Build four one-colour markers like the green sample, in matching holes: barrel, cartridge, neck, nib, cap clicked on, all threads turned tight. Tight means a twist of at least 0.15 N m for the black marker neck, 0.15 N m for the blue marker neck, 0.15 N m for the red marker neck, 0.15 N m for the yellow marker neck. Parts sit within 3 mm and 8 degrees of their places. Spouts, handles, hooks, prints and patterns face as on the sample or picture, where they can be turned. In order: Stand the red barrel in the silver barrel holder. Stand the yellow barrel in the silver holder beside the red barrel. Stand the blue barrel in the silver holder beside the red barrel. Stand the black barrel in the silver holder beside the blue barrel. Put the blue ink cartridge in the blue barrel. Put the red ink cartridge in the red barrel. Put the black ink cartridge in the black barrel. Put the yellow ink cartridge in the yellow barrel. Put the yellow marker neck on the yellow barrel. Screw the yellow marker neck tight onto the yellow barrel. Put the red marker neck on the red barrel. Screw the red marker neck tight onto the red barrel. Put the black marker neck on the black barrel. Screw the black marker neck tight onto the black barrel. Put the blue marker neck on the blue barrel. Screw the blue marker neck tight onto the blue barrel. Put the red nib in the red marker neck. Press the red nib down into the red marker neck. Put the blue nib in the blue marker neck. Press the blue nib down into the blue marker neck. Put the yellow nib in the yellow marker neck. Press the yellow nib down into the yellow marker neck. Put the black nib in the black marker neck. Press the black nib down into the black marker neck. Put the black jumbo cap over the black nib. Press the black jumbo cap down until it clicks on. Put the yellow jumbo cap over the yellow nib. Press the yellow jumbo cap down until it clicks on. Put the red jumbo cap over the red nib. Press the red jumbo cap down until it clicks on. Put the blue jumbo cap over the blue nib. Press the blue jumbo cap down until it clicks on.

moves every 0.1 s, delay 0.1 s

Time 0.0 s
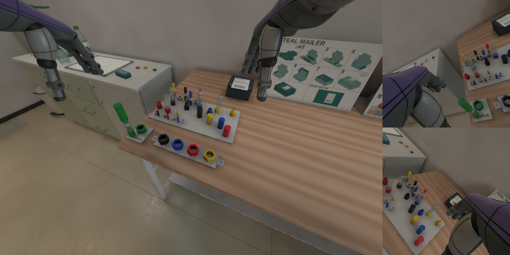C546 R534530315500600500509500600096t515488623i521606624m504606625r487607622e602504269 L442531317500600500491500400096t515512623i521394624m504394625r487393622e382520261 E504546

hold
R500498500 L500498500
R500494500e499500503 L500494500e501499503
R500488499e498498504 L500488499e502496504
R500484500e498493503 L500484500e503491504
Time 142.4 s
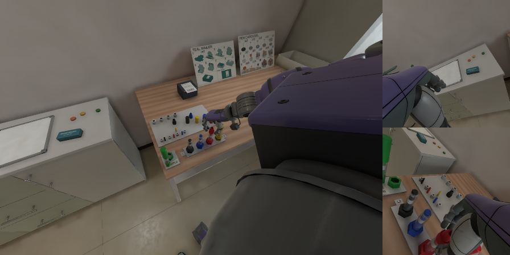C550 R526619345500600500417500555031t515524625i523570626m507570626r490540566e599524309 L384533256500600500570500429096t515512623i521394624m504394625r487393622e391532180 E455550

R500500500500483500500e489487511
R500501501500487500500e492493508
R500500500500488500500
R500500500500488500500
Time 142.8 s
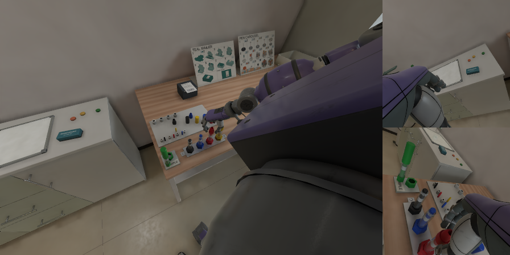C550 R526619345501600500406501535031t515524625i523570626m507570626r490540566e595519313 L384533256500600500570500429096t515512623i521394624m504394625r487393622e391532180 E455550

R500500500500488500500
R500500499500488500500
R500500499500488500500
R499500500500488500500
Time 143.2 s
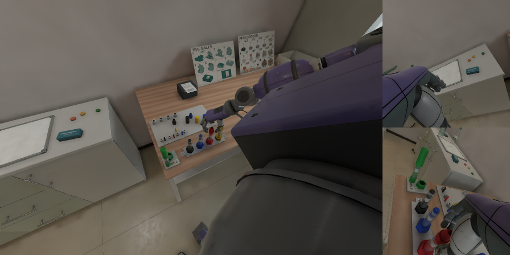C550 R526619345500600500401500517031t515524625i523570626m507570626r490540566e596521313 L383533256500600500570500429096t515512623i521394624m504394625r487393622e391532180 E455550

R500500500500485500500
R500500500500471500500
R500501500500456500500
R500500500500448500500
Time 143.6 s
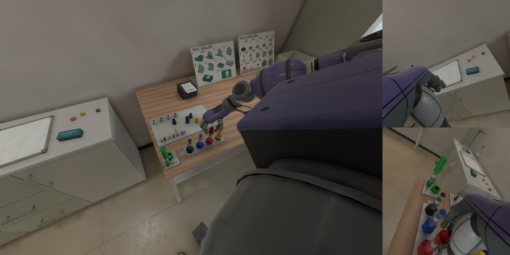C550 R526619345500600500402500481031t515524625i523570626m507570626r490540566e595525315 L383533256500600500570500429096t515512623i521394624m504394625r487393622e391532181 E455550

R500500500500447500500
R500500500500448500500
R500500501500448499500
R500501501500447499500
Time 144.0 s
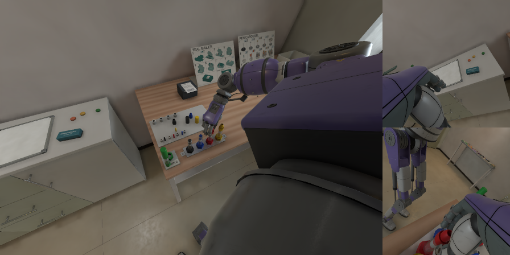C550 R526619345499600500445499417031t515524625i523570626m507570626r490540566e585535324 L383533256500600500570500429096t515512623i521394624m504394625r487393622e391532180 E455550

R500501500500447499500
R500501500501447499500e472512514
R500501501501449499500
R500500501501459499500
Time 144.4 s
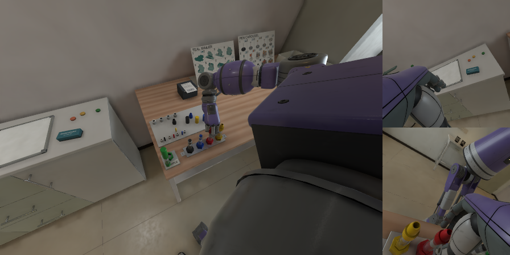C550 R526619345499600499521499402031t515524625i523570626m507570626r490540566e573543330 L384533255500600500570500429096t515512623i521394624m504394625r487393622e391532180 E455550

R500500501501473499500
R501501501501486499500
hold
R500500500
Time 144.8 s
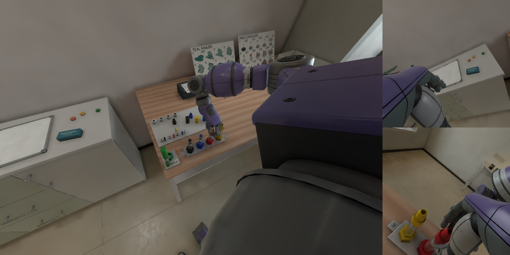C550 R526619345500600500554500416031t515524625i523570626m507570626r490540566e568545333 L384533255500600500570500429096t515512623i521394624m504394625r487393622e391532181 E455550

hold
Rt500504500i500497500m500497500
R500500500500501500500t500506500i500494500m500494500
R500500500500503500500
R501500500500505500500t500505500i500494500m500494500
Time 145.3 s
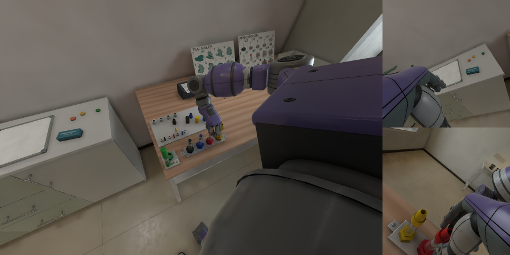C550 R526618345500600500553500415025t515527625i523567626m507567626r490540566e568545333 L384533255500600500570500429096t515512623i521394624m504394625r487393622e391532180 E455550

R501500500500511500500t500500499m500494500
R500501500500527500500i500499500m500494500
R500501500500543500500t501513496i499494498m499495497r500500499e516491494
R500500500500551500500t503527492i499489496m499492495r500500497
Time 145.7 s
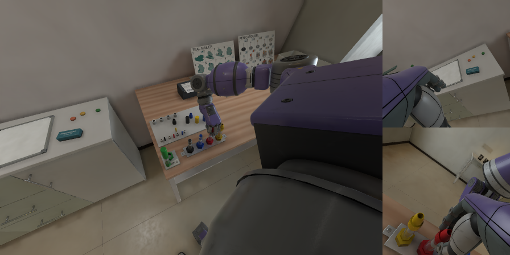C550 R526619345500600500533500406020t515527624i524563626m507561626r490540566e570544332 L384533255500600500570500429096t515512623i521394624m504394625r487393622e391532181 E455550

R500500500500552501500t505535486i498484494m499487493
R501500500500552501500t505532487m499486493r500500497
R500500500500553500500i497483494m499485493r500500497
R500500500500553500500
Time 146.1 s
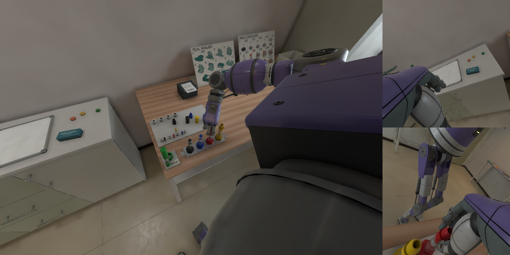C550 R526619345500600500457500410015t514532624i524562626m506561625r490540563e581538326 L384533256500600500570500429096t515512623i521394624m504394625r487393622e391532180 E455550

R500500500501553501500r500500497
R500500499501553501500
R500500499500550501500i496483493r500501497
R500499499500537501500
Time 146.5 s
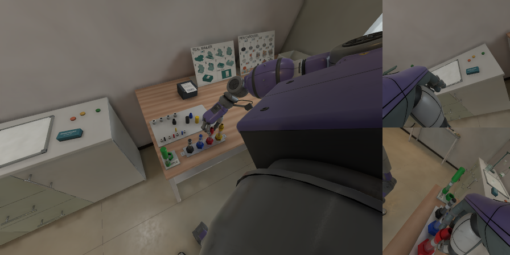C550 R526619345501600500409501459015t514532624i525562626m505561625r490540560e592528317 L384533256500600500570500429096t515512623i521394624m504394625r487393622e391532180 E455550

R500499499500523501500e506492492
R499500500500515500500t506531487r500501498
R500500500500514500500
R500500500501514500500
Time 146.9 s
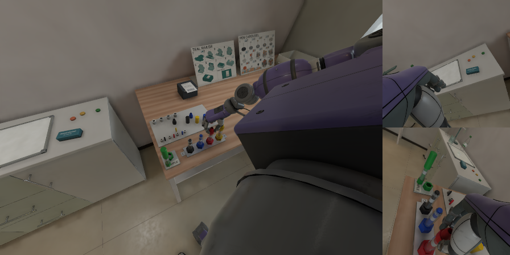C550 R526618345500600499400500510015t514532624i524562625m505561625r490541557e596523313 L384533255500600500570500429096t515512623i521394624m504394625r487393622e391532181 E455550

R500500500501514500500r500502499
R500500500500514500500e497490502
R500500499499513500500
R500500499499511500500
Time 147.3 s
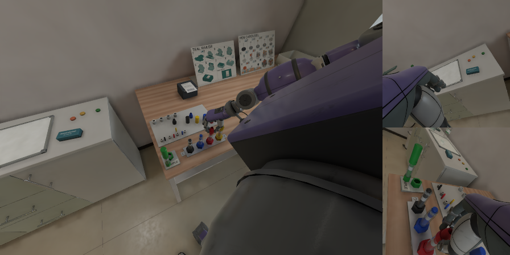C550 R526619345500600500405500531015t514532624i524562625m505561625r490543555e595519314 L384533255500600500570500429096t515512623i521394624m504394625r487393622e391532181 E455550

R500500499500510500500
R500499501500510500500
R500500501500510500500
R500500500500510500500e504505496
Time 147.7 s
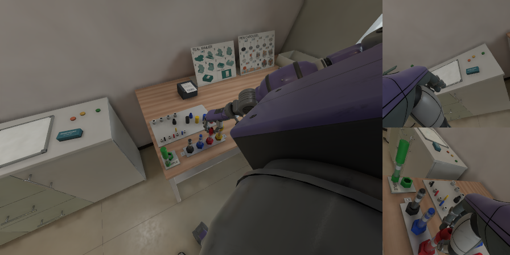C550 R526619345500600500411500545015t514532624i523562625m505561625r490544555e597520312 L384533255500600500570500429096t515512623i521394624m504394625r487393622e391532180 E455550

R499500500500510500500
R500500500500510500500
R500500500500510500500
R500500500500510500500
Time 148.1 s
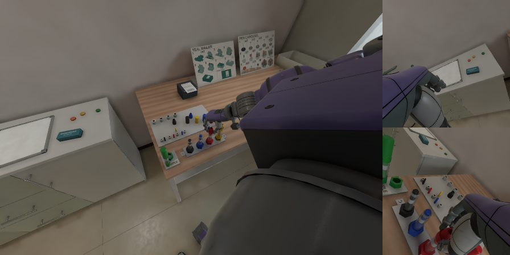C550 R526619345500600500419500558015t514532624i523562625m505561625r490544555e599523310 L383533256500600500570500429096t515512623i521394624m504394625r487393622e391532180 E455550

R500500500500512500500
R500500500500525500500
R500500500500541500500
R499500500500549500500
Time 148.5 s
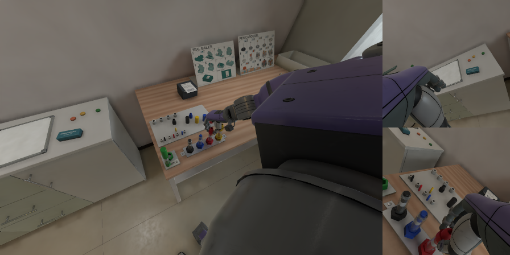C550 R526619345500600499436501577015t514532624i523562625m505561625r490544555e599526309 L383533256500600500570500429096t515512623i521394624m504394625r487393622e391532180 E455550

R499500500500552500500
R499500500500552499500
R500500500500552499500
R500500500500553499500
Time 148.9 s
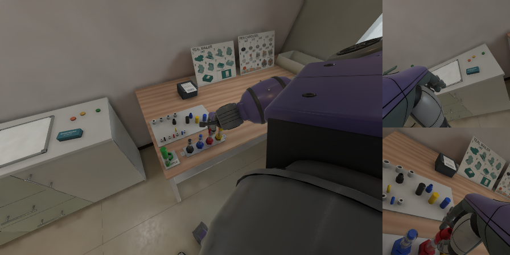C550 R526619345499600500507500600015t514532624i523562625m505561625r490544555e590533320 L383533256500600500570500429096t515512623i521394624m504394625r487393622e391532180 E455550

R500501499500552499500
R500501499499552499500
R500501499499551499500e468507516
R499501499499542499500
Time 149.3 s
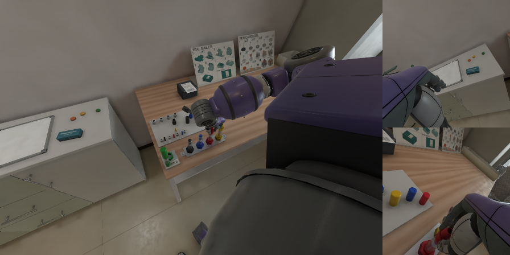C550 R526619346499600501577500564015t514532624i523562625m505561625r490544555e574540330 L384533256500600500570500429096t515512623i521394624m504394625r487393622e391532181 E455550

R499500499499530499500
R500500499499517500500
hold
Ri497482493
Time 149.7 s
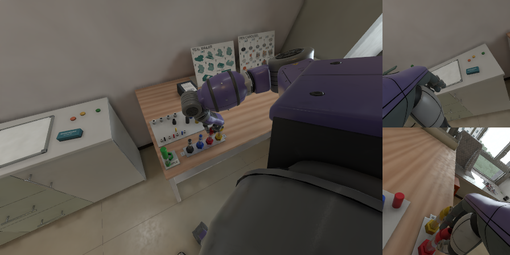C550 R526619345500600500597500522015t514532624i523562625m505561625r490544555e568542333 L383533256500600500570500429096t515512623i521394624m504394625r487393622e391532180 E455550

hold
Rt504526490i498484494m500488494
Rt502511497i499493498m500495498
R500500500500498500500t500499500i500501500m500501500
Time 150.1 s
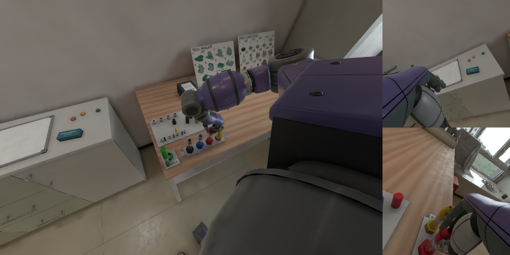C550 R526619345500600500598500522015t514532624i523562625m505561625r490544555e567542333 L383533256500600500570500429096t515512623i521394624m504394625r487393622e391532180 E455550

R500500499500495500500t500499500
R500500499500491500500t500499500i500502500m500502500
R500500500500477500500t500499500i500502500m500502500
R500501501500459500500t500496500i500504500m500505500
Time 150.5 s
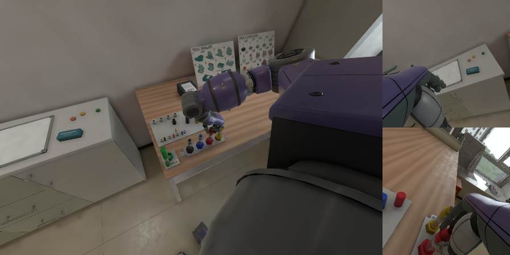C550 R526619345500600500596500529020t514529624i523564626m505563625r490544555e568542333 L383533256500600500570500429096t515512623i521394624m504394625r487393622e391532180 E455550

R501500500500450500500t500494500i500505500m500507500r500498505
R501500499500449500500t501496500i500503500m501505500r500499505
R500500499500448500500m501502500r500499505
R500500500500447501500r500499505
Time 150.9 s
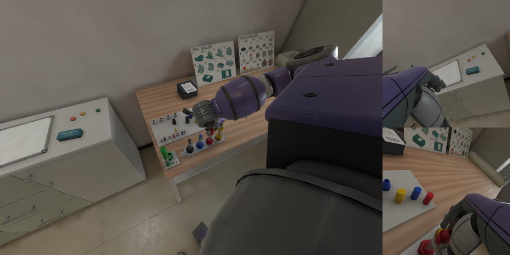C550 R526619345500600500555500583030t514524624i523569626m506569625r490542559e579538328 L383533256500600500570500429096t515512623i521394624m504394625r487393622e391532180 E455550

R500500500500448501500r500499505
R501500500500448500500r500499504e535482467 Le500499500
R501500500500447500500
R500500499499449501500r500499501
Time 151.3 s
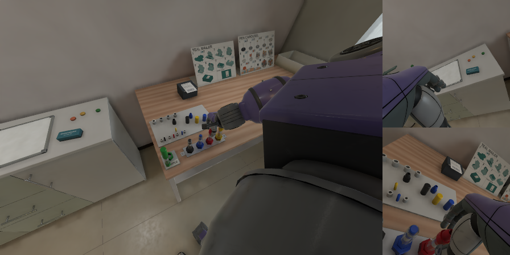C550 R526619345501600500477501597031t515524624i523569626m506569625r490541565e595531315 L383533256500600500570500429096t515512623i521394624m504394625r487393622e391532180 E455550

R501500500499459501500
R500499502500472502500
R500499501500479501500
R501500500500481500500
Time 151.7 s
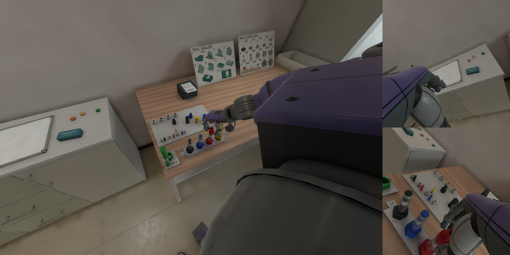C550 R526619345501600500425501567031t515524624i523569626m506569625r490540566e599525309 L383533256500600500570500429096t515512623i521394624m504394625r487393622e391532180 E455550

R501500500499481500500
R500500500499482501500e490488510
R499500501500486501500
R500500501501489500500
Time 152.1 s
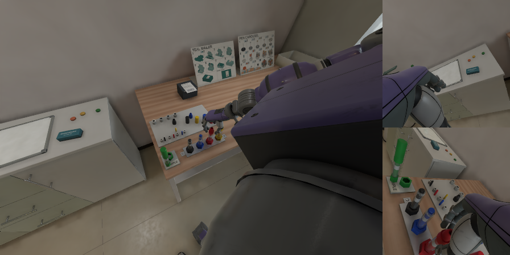C550 R526619345500600499410501543031t515524624i523569626m506569625r490540566e596520312 L383533256500600500570500429096t515512623i521394624m504394625r487393622e391532180 E455550

R501500500500490499500
R500500500500490500500
R499500500500489501500
R500500499500489500500
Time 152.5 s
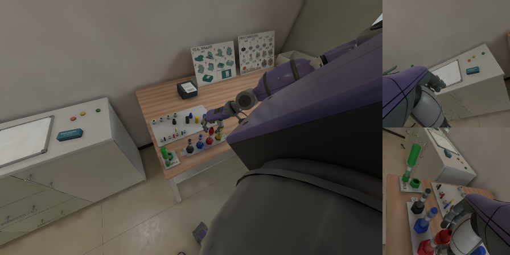C550 R526619345500600500404500528031t515524624i523569626m506569625r490540566e595519314 L383533256500600500570500429096t515512623i521394624m504394625r487393622e391532180 E455550

R500500499500489500500
R500500499500489500500
R500500500500490500500
R500501500500483500500
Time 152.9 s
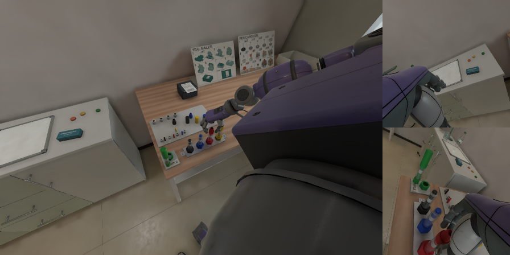C550 R526619345500600500401500512031t515524624i523569626m506569625r490540566e596523313 L383533256500600500570500429096t515512623i521394624m504394625r487393622e391532180 E455550

R500501500500466500500
R500500500500453500500
R499500500500448500500
R500500500500447499500
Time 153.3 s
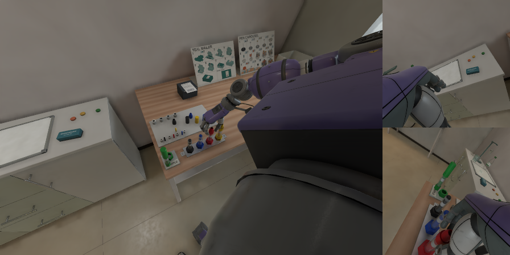C550 R526619345500600500406500466031t515524624i523569626m506569625r490540566e592529318 L383533256500600500570500429096t515512623i521394624m504394625r487393622e391532180 E455550

R500500501500448499500
R500501501500448499500
R500501500500448499500
R501501500500448499500
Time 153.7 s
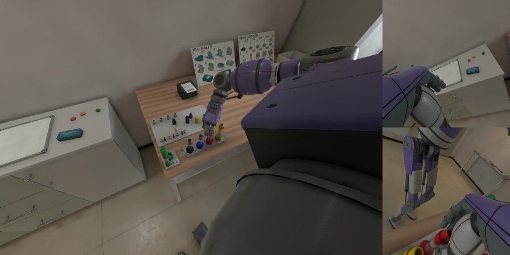C550 R526619345499600500460499409031t515524624i523569626m506569625r490540566e581539326 L383533256500600500570500429096t515512623i521394624m504394625r487393622e391532180 E455550

R500500501501448499500e473510513
R500500501501451499500
R500500501501463499500
R500501500501477500500
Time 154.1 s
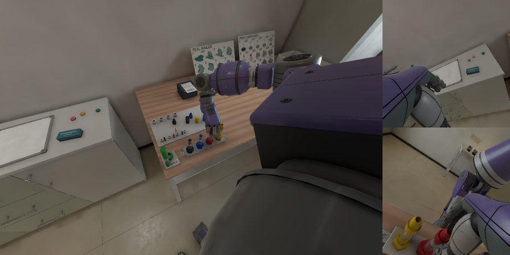C550 R526619345500600499535499406031t515524624i523569626m506569625r490540566e570544332 L384533256500600500570500429096t515512623i521394624m504394625r487393622e391532180 E455550

R500501500500489500500
hold
hold
R500500500501501500500t500502500i500497500m500498500
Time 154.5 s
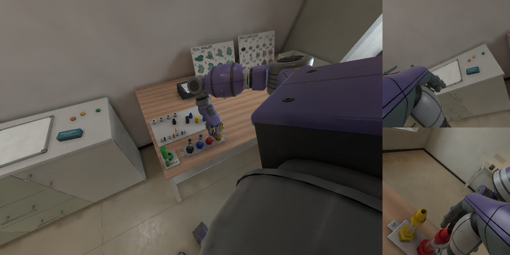C550 R526619345500600499554500416031t515524624i523569626m506569625r490540566e568545333 L384533256500600500570500429096t515512623i521394624m504394625r487393622e391532180 E455550

R500500500501503500500t500505500i500494500m500495500
R501500500500506500500i500494500m500495500
R501500500500511500500t500505500i500494500m500495500
R500500500500527500500t500504500i500493500m500495500
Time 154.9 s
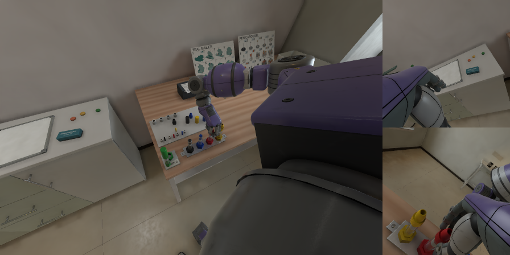C550 R526619345500600500550500413023t515527624i523564626m506565625r490540566e568545332 L384533256500600500570500429096t515512623i521394624m504394625r487393622e391532180 E455550

R500500500500543500500t500499500i500499499m500495500
R501501500500550500500m500497500
R500501500500552500500t502513496i499492497m500495497r500500499
R500500501500554500500t503527491i498486496m499491495r500500497
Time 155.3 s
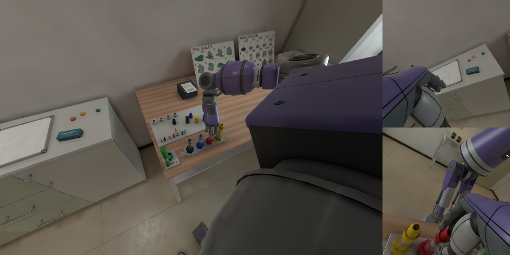C550 R526619345500600500496500400020t514526625i524562625m506561626r490540566e575543329 L384533256500600500570500429096t515512623i521394624m504394625r487393622e391532180 E455550

R500499501500554501500t504535486i497482494m499487493
R500499500501552501500t504532487r500500497
R500500500501552501500t505531487i497482493m500486493r500500497
R500500500500553501500e524475479
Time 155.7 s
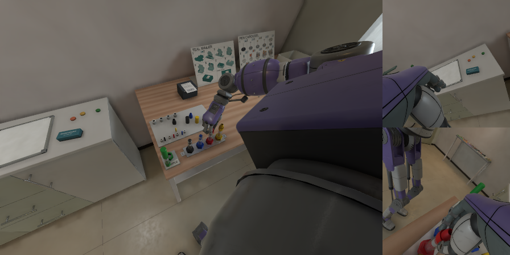C550 R526619345501600500425501434015t514531624i524560625m506561625r490540563e587534322 L384533256500600500570500429096t515512623i521394624m504394625r487393622e391532180 E455550

R501500500500550501500r500500497
R500499499500536501500
R500499499500520500500t506531487r500501497
R500500500501514500500
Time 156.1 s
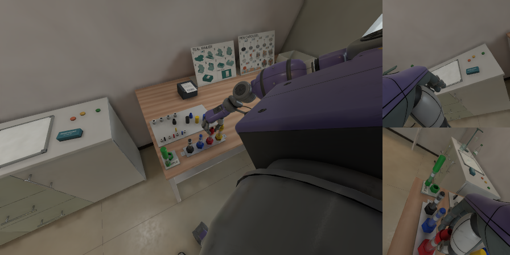C550 R526619345500600500400500493015t514530624i526559625m507561625r490540560e595524314 L384533255500600500570500429096t515512623i521394624m504394625r487393622e391532180 E455550

R500500500501513500500
R500500499500513500500i495483493r500501499
R500500499500513500500
R501500500500513500500
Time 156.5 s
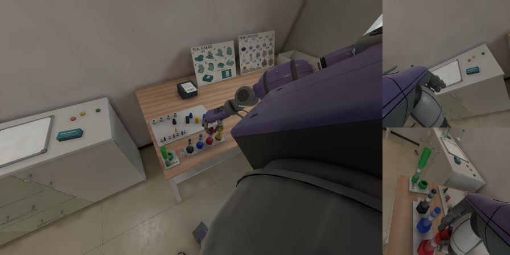C550 R526619345500600500402500518015t514530624i526559625m507561625r490541557e596521313 L384533255500600500570500429096t515512623i521394624m504394625r487393622e391532180 E455550

R500500500500513500500t507531487r500501499
R500500499500511500500
R500500499500509500500e503502497
R500500500500509500500
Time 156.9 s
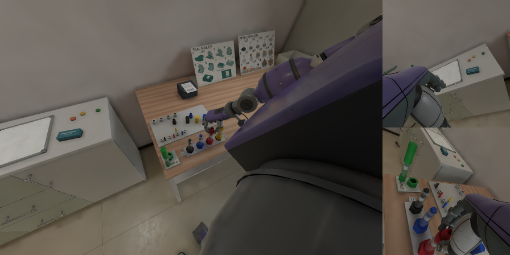C550 R526619345500600500407500536015t515530624i525560625m507561625r490543556e594517315 L384533255500600500570500429096t515512623i521394624m504394625r487393622e391532180 E455550

R500500500500509500500
R500500500500509500500
R500500500500509500500
R500500500500509500500
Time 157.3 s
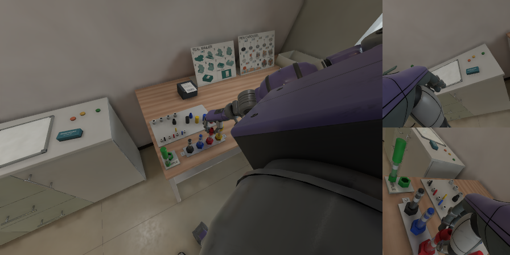C550 R526619345500600500411500547015t515530624i525560625m507561625r490543556e597521312 L384533256500600500570500429096t515512623i521394624m504394625r487393622e391532180 E455550

R500500500500509500500
R500500500500509499500
R500500500500509500500
R500500500500509500500
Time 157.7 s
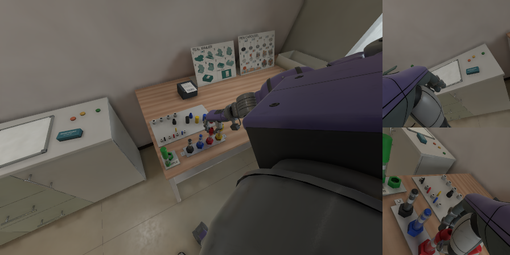C550 R526619345500600500420500560015t515530624i525560625m507561625r490543556e599523310 L384533255500600500570500429096t515512623i521394624m504394625r487393622e391532180 E455550

R500500500500513500500t507531487i495481493m498486494
R500500500500528500500
R500500500500543500500
R499500500500550500500
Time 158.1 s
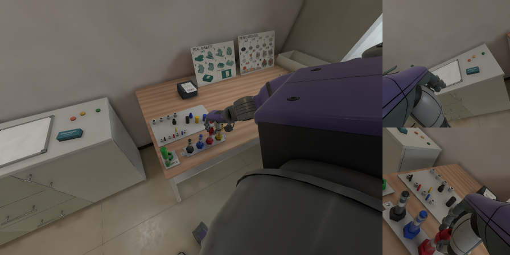C550 R526619345500600500438500578015t517530624i523561626m506560625r490543556e599526309 L384533255500600500570500429096t515512623i521394624m504394625r487393622e391532180 E455550

R500500500500551500500i498480491m500489494
R500500500500552499500
R500500499499553499500t502531487
R499500499499553499500
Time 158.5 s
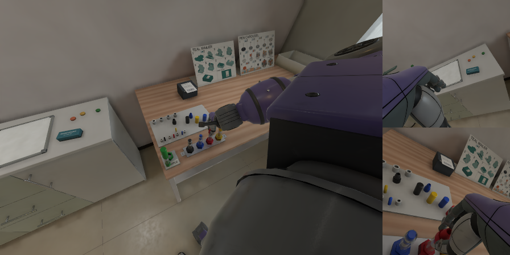C550 R526619345499600500500500600015t518530624i524560626m506559625r490543556e590534320 L384533255500600500570500429096t515512623i521394624m504394625r487393622e391532180 E455550

R499501499500552499500
R500501499500552499500
R500501499499550499500e470508514
R499501499499540500500
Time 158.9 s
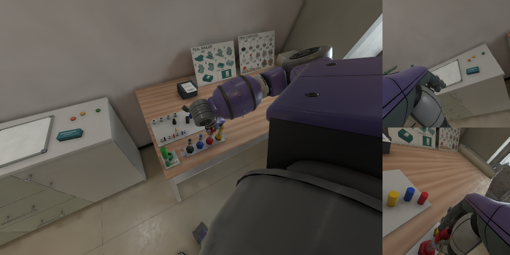C550 R526619345499600501573500569015t516530624i526559625m506560625r490543556e574540331 L384533255500600500570500429096t515512623i521394624m504394625r487393622e391532180 E455550

R499500499499527500500
R500500499499514500500
R499500500499504500500
hold
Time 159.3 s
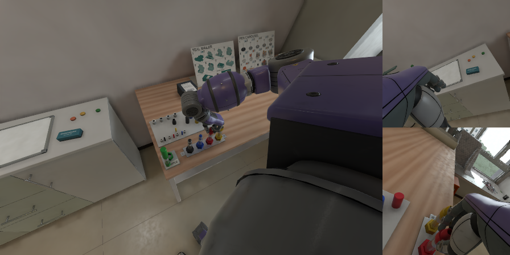C550 R526619345500600501598500522015t515530624i526559625m507560625r490543556e568542333 L383533256500600500570500429096t515512623i521394624m504394625r487393622e391532180 E455550

hold
R500500499500499500500t504524491i495485494m499491496
R500500499500498500500t501508498i498495499m500497499
R501500500500495500500t500499500i501500500m500501500
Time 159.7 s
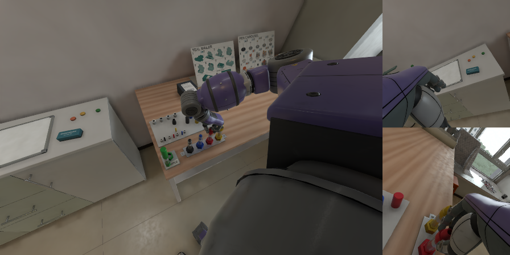C550 R526619345500600500598500522015t515530624i526560625m506560625r490543556e567542333 L383533256500600500570500429096t515512623i521394624m504394625r487393622e391532180 E455550

R500501500500489500500t500499500i501501500
R500501500500473500500t500499500i501502500m500502500
R500500500500456500500t500499500m500502500
R500499500500449501500t500495500i500507500m500506500r500499502
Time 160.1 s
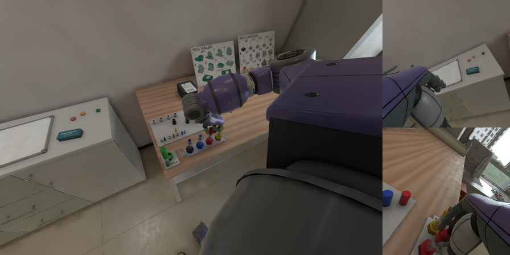C550 R526620345500600500590500543020t515528624i526562626m506562625r490543556e570542332 L383533256500600500570500429096t515512623i521394624m504394625r487393622e391532180 E455550

R500500500500448501500t500494500i500507500m500508500r500499505
R501500499500447500500t500497500i498506499m500505500r500499505
R500500500500448500500r500499506
R500500500500447500500t500502500r500499505
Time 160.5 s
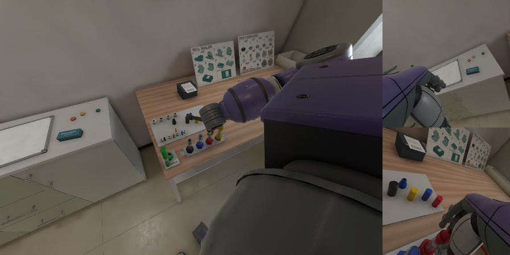C550 R526620345500600500534500594032t515523624i526569626m506569625r490542560e584537325 L383533256500600500570500429096t515512623i521394624m504394625r487393622e391532180 E455550

R500500500500449501500i499500500r500499504e533482469
R501500500500447501500
R501500500499450501500r500500501
R501499500499462501500r500500501
